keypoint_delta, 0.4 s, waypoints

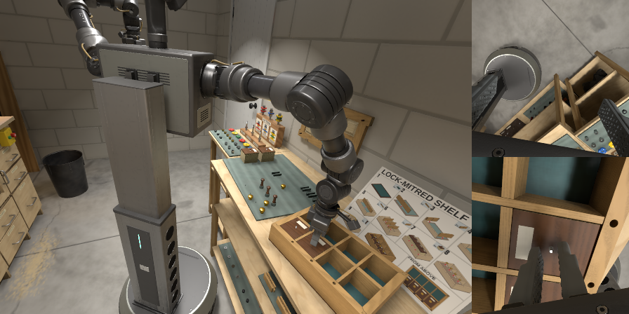R 313 557 508, 1 100 0, -56 0 -83, 17. L -542 147 1310, 0 100 0, 59 0 81, 110. Base. Camera 1519, 4 47 88, 100 -8 0

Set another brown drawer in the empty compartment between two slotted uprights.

R512470558499501502499501502 L499500500501500500500501501 B500500500
